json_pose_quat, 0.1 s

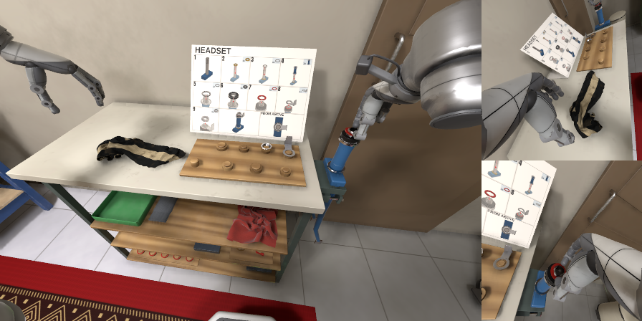R 544 -242 142, 4 10 -99, 94 -35 0, 17, tips 16 27 122, 18 71 124, 7 48 68, -11 46 61. L 554 481 177, 0 0 -100, -64 77 0, 81, tips 11 -2 134, 25 -100 136, 7 -100 135, -11 -100 131. Base. Head 5 42. Camera 137 8 390, 74 7 -67, 9 -100 0
{"right": {"position": [0.544, -0.242, 0.142], "rotation": [0.032, -0.822, -0.567, -0.044], "gripper": 0.017, "thumb": [0.016, 0.027, 0.122], "index": [0.018, 0.071, 0.124], "middle": [0.007, 0.048, 0.068], "ring": [-0.011, 0.046, 0.061]}, "left": {"position": [0.554, 0.481, 0.177], "rotation": [0.002, -0.341, 0.940, 0.001], "gripper": 0.081, "thumb": [0.011, -0.002, 0.134], "index": [0.025, -0.100, 0.136], "middle": [0.007, -0.100, 0.135], "ring": [-0.011, -0.100, 0.131]}, "base": [0.000, 0.000, 0.000], "head": [0.088, 0.732]}

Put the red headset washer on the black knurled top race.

{"right": {"position": [0.544, -0.242, 0.138], "rotation": [0.018, -0.822, -0.568, -0.024], "gripper": 0.001, "thumb": [0.017, 0.038, 0.119], "index": [0.020, 0.062, 0.119], "ring": [-0.011, 0.045, 0.061]}, "left": {"thumb": [0.011, -0.001, 0.134], "index": [0.025, -0.100, 0.135]}}
